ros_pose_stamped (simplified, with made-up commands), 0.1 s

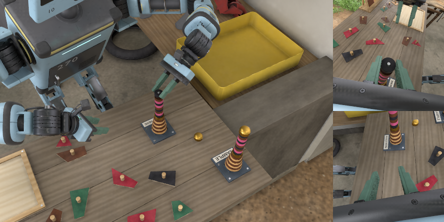R 487 -148 187, 0 70 -71, 100 0 0, 41. L 531 69 227, -1 -83 -56, -100 1 0, 28. Base. Camera 1081 -413 1033, -46 43 -78, 67 74 1
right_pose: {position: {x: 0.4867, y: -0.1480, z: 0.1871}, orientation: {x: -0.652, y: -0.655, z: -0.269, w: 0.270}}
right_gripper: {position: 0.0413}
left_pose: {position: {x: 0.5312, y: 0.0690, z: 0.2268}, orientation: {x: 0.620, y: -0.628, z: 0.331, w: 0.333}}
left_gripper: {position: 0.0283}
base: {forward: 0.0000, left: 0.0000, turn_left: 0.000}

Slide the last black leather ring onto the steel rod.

right_pose: {position: {x: 0.4870, y: -0.1481, z: 0.1872}, orientation: {x: -0.652, y: -0.655, z: -0.269, w: 0.270}}
left_pose: {position: {x: 0.5305, y: 0.0667, z: 0.2245}, orientation: {x: 0.621, y: -0.627, z: 0.330, w: 0.336}}
left_gripper: {position: 0.0193}
base: {forward: -0.0001, left: 0.0000, turn_left: 0.000}
